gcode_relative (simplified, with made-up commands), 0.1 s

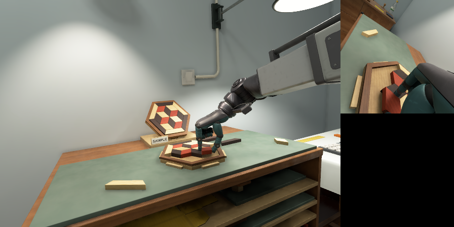R 682 -64 878, 9 10 -99, 64 76 13, 14, tips 16 20 122, 15 64 122, 7 33 70, -8 29 63, -17 31 56. Base. Camera 269 353 1077, 82 -56 -13, -57 -82 -6

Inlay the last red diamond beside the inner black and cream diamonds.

G91 G1 X-0.8 Y-0.5 Z0.0 A0.0 B0.0 C0.0 S12.0
M100 (thumb) 0.0 -3.0 -1.0
M100 (index) 0.0 3.0 0.0
M100 (ring) 0.2 -0.3 2.1
